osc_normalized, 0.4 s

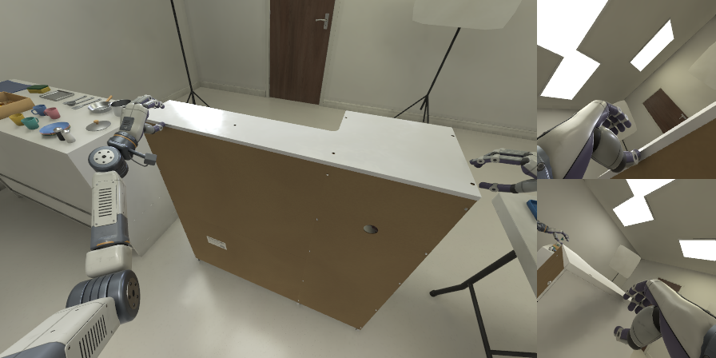R 559 -536 209, 59 49 -64, 49 41 77, 44, tips 15 21 125, 23 89 126, 4 72 125, -13 73 122, -28 75 110. L 785 351 262, 93 -20 -32, -31 7 -95, 40, tips 16 -17 125, 21 -72 125, 4 -72 125, -12 -73 122, -27 -75 109. Base. Head 1 41. Camera 130 2 567, 75 1 -66, 1 -100 0

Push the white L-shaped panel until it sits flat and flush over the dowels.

[-0.007, -0.010, 0.003, 0.000, 0.000, 0.000, 0.24, 0.000, 0.000, 0.000, -0.012, -0.114, -0.002, 0.000, 0.000, 0.000, 0.000, 0.000, 0.000, 0.000, 0.000, 0.000, -0.022, 0.007, 0.007, 0.000, 0.000, 0.000, 0.49, -0.004, -0.023, -0.002, 0.000, 0.000, 0.000, 0.000, 0.000, 0.000, 0.000, 0.000, 0.000, 0.000, 0.000, 0.000, 0.000, 0.000, -0.001, 0.000, 0.000]
